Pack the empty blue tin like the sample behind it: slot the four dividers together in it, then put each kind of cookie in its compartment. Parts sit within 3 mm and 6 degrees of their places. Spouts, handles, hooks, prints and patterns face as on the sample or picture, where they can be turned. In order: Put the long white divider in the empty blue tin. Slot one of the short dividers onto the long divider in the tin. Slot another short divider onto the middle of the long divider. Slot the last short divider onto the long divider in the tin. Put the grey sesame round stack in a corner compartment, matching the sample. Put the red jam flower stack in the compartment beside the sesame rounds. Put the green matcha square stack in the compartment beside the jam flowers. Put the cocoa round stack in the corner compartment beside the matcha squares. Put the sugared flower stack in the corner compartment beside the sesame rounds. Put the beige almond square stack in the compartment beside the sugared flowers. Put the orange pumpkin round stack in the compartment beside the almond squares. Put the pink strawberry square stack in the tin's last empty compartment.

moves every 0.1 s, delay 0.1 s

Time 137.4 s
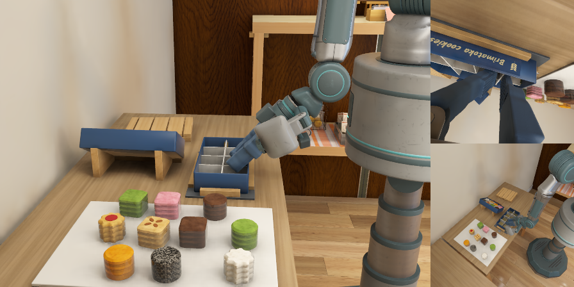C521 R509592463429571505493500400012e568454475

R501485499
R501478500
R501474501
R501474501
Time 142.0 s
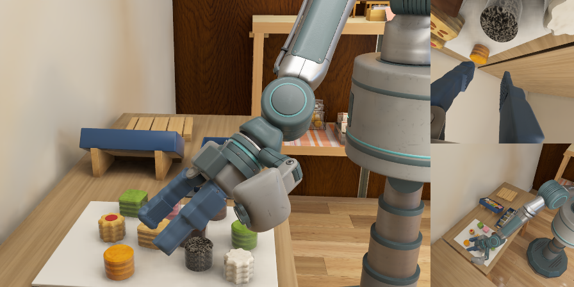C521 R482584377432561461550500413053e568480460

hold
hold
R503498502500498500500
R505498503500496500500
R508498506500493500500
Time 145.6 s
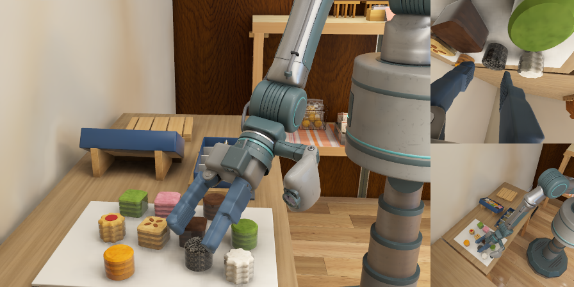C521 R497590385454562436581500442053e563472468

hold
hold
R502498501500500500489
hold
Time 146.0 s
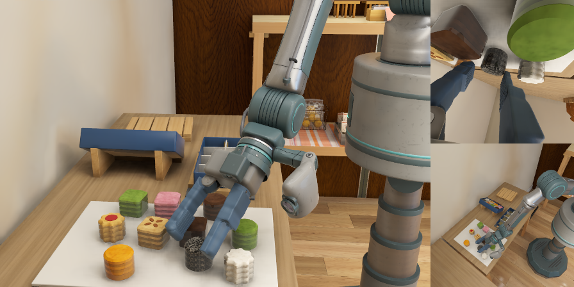C521 R496592385454562436581500442053e562474467

hold
hold
R501497501
R501493501
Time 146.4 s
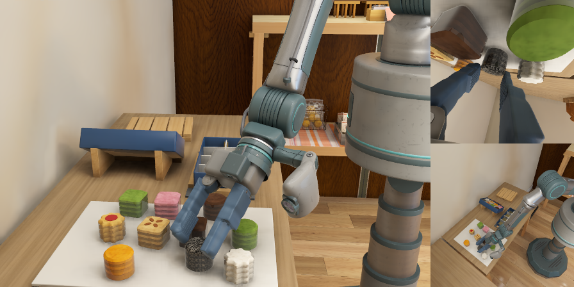C521 R496592385454562436581500442042e562474467

R501486501
R501478501
R501472502500501501500
R501470512500503501500
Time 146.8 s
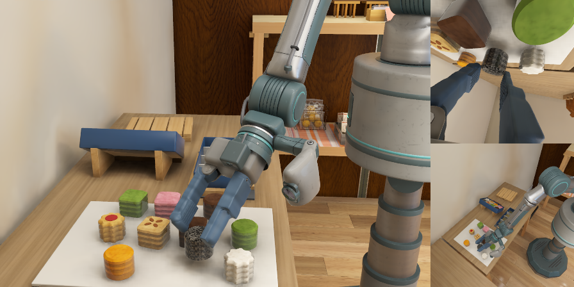C521 R496586385454562436581500441042e563470468

R501473523500506500500
R500480535500510500500
R499488543500512500500
R499494550500514500500
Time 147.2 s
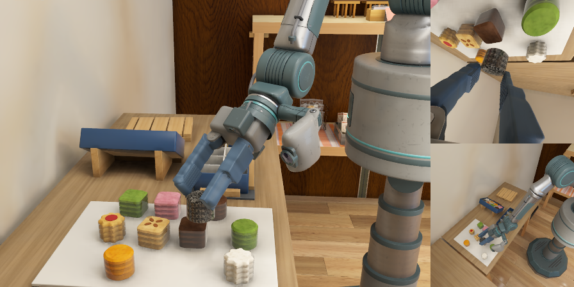C521 R496577396447561441574500433042e566459473

R499497554500515500500
R500498556500515500500
R499499557501515500500
R499499557501516500500
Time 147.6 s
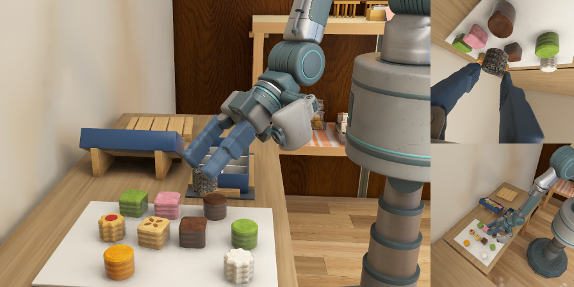C521 R496575419436561453559499419042e567451478

R499499557500516500500
R500499557500516500500
R500499557500516501500
R500499557501516501500
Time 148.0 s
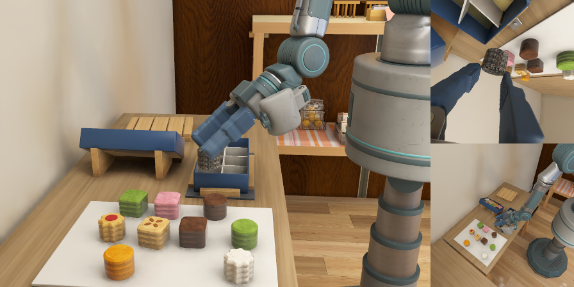C521 R496575443428562469539499408042e566446484

R500499557501516500500
R499499558500516500500
R500499557500516500500
R500500553500515500500
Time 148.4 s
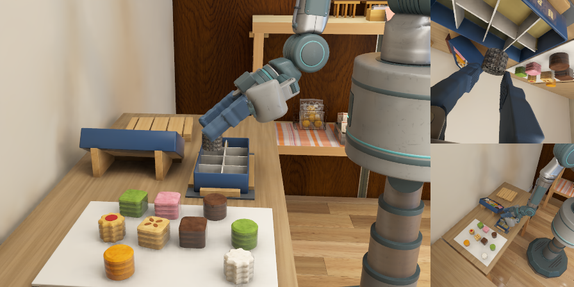C521 R495576467423562486518499402042e564444490

R500500548500514501500
R500502544501513501500
R501504539501511500500
R501505526500508500500
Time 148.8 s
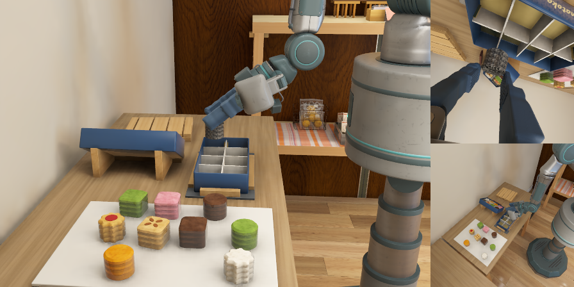C521 R496577487421562501499500400042e561443495

R501505515
R502503506500502500500
R502501503
hold
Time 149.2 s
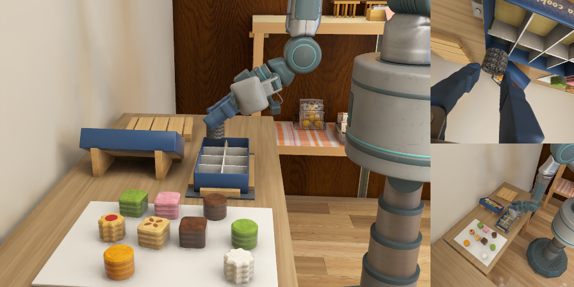C521 R496579492422562505493499400042e558445497

hold
hold
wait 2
R500503500500500501500
R499509499
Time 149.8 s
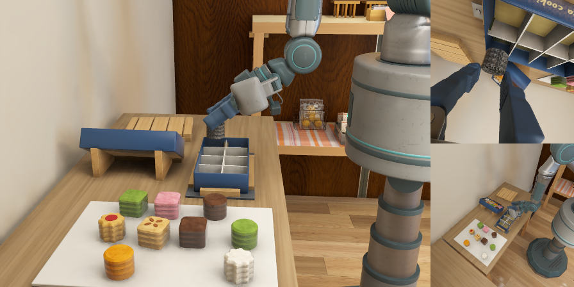C521 R496579492422562505493499400042e558445497

R499514499
R500515500
R502514501
R502512501
